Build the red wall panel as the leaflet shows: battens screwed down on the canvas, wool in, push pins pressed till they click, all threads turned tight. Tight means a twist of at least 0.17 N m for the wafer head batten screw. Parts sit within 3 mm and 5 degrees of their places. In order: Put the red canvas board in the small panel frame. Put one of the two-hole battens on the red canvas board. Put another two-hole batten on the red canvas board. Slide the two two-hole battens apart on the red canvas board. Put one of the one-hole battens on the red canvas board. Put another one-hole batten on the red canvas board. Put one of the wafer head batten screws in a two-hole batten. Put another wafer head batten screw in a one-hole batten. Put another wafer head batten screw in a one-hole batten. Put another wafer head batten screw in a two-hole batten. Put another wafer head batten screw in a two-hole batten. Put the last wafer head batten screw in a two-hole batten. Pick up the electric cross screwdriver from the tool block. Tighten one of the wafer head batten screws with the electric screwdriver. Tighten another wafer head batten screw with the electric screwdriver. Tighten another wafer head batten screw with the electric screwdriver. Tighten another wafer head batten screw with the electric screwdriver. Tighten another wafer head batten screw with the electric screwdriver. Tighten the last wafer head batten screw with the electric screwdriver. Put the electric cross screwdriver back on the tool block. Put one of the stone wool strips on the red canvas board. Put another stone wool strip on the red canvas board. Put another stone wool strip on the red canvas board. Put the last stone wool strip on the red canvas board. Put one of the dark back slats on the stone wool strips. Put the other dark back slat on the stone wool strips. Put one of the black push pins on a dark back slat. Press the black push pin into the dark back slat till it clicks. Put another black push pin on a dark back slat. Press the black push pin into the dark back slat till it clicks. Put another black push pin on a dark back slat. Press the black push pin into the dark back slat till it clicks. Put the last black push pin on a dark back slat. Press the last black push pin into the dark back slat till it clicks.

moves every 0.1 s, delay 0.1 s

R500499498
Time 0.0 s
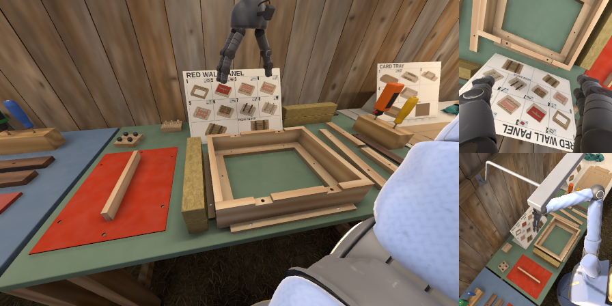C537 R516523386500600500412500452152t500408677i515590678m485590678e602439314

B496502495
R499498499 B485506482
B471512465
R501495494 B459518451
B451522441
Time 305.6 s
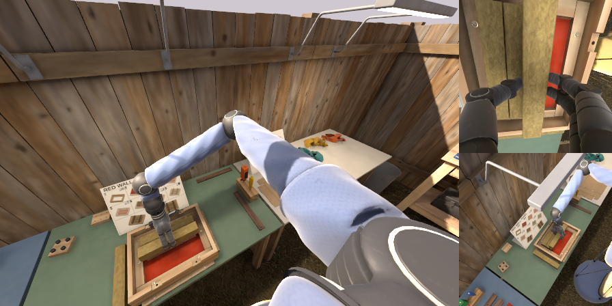C537 R426702336506599488549486414043t500465676i515531678m485531678e509571388

R500499498
R499499498
R499499497
hold
hold
hold
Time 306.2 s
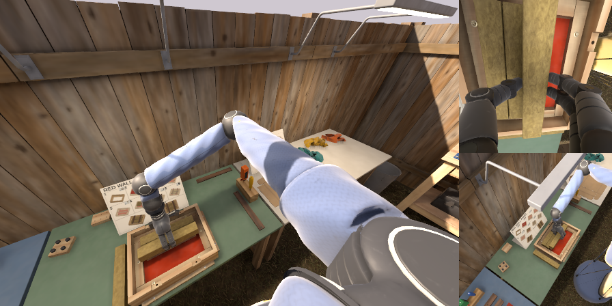C537 R426702336506599488549486414043t500465676i515531678m485531678e508571388

hold
R499499499
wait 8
R500498499
hold
hold
hold
hold
hold
hold
R503499492
R506501486501500500500
R507506484
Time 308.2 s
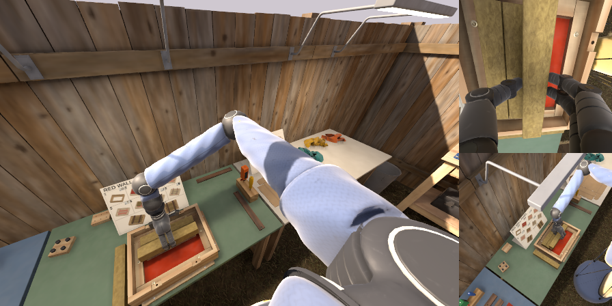C537 R427702334506599488548486414043t500465676i515531678m485531678e509572388

R506512486e497508498
R503515491500500499500
R501514497
R499510500
R499505500
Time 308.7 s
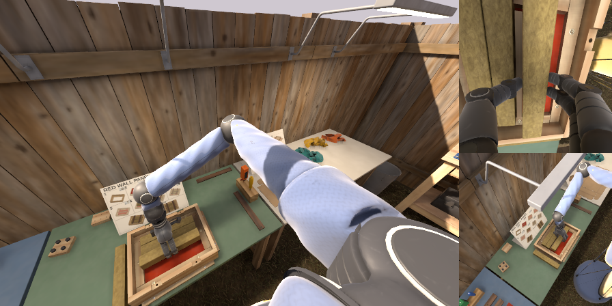C537 R429709330507599489548486414043t500465676i515531678m485531678e507576387

R499501499
hold
R499499499
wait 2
Rt500509498i500494499m500494499
Rt500503500i500498500m500498500
Rt500499500i500501500m500501500
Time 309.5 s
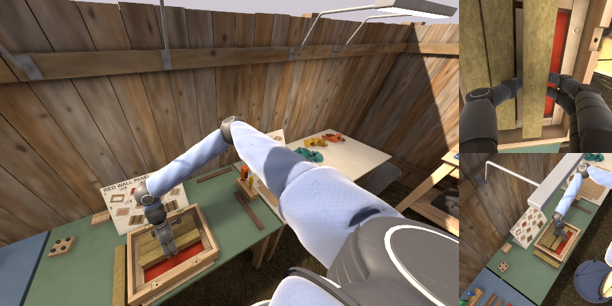C537 R428710330507599488548487414044t500465677i515531678m485531678e507577387

Rt500498500i500502500m500502500
Rt500497500i500503500m500503500
Rt500496500i500505500m500505500
Rt500495500i500507500m500507500
Rt500497500
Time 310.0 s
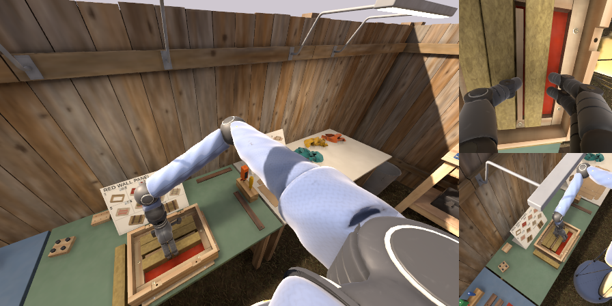C537 R428710330507599489548487414052t500461677i515536678m485536678e507577387

Rt500498500
hold
Rt500498500
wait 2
R499499498
R496496496
R491493494501500501500
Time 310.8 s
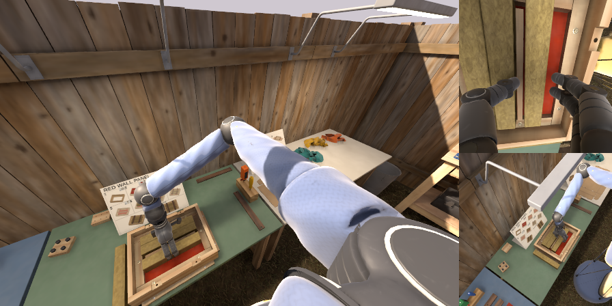C537 R428709330507599489548487414060t500458677i515540678m485540678e506576387

R481494488503500502500t500501500
R472497483504500502500
R466499479505500502500
R465499479505500502500
R469499480505500503500e468500485
